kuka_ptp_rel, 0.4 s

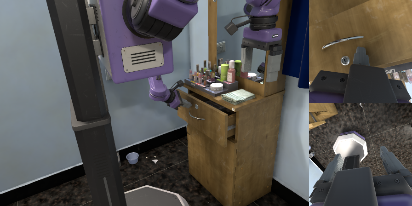R joints 154 47 26 135 -47 -69 77, 365 -214 919, 0 0 -100, 0 -100 0, 94. L joints 58 53 44 108 -54 85 84, 380 296 601, 80 13 -59, 16 90 41, 0. Torso joints 700. Base. Camera -116 -764 1159, 26 87 -41, 94 -33 -9

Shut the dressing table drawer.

R: PTP_REL {A1 0.07, A2 0.06, A3 -0.05, A4 0.07, A5 -0.04, A6 0.00, A7 0.02}
L: PTP_REL {A1 2.39, A2 -1.23, A3 1.17, A4 -3.75, A5 4.85, A6 -5.75, A7 1.55}
L: GRIP(0.2)
